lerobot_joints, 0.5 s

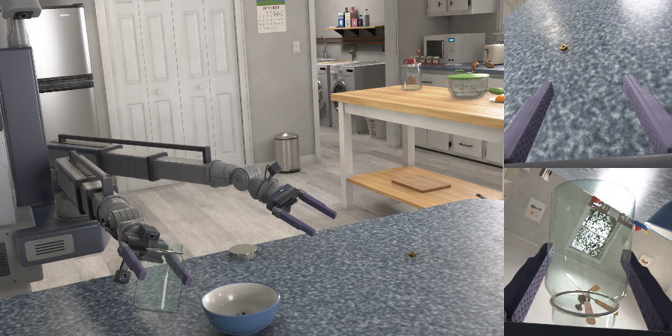R joints 86 68 68 0 -8 -23, 103 -942 1034, 7 -99 -14, 92 12 -38, 77. L joints -60 184 194 1 -22 167, 550 -697 978, 46 -80 -38, -89 -42 -19, 80. Torso joints 579. Camera -114 -1927 1451, 36 90 -23, 92 -39 -7
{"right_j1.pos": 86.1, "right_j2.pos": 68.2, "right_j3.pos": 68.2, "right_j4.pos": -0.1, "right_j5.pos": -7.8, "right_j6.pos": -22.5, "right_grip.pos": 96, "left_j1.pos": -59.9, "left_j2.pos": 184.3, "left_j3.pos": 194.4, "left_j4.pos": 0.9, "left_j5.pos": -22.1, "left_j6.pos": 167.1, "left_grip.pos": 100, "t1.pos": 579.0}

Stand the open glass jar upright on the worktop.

{"right_j1.pos": 87.3, "right_j2.pos": 58.0, "right_j3.pos": 58.0, "right_j4.pos": -1.4, "right_j5.pos": -21.8, "right_j6.pos": 0.7, "right_grip.pos": 84, "left_j1.pos": -59.9, "left_j2.pos": 184.3, "left_j3.pos": 194.4, "left_j4.pos": 0.9, "left_j5.pos": -22.1, "left_j6.pos": 167.1, "left_grip.pos": 100, "t1.pos": 579.1}
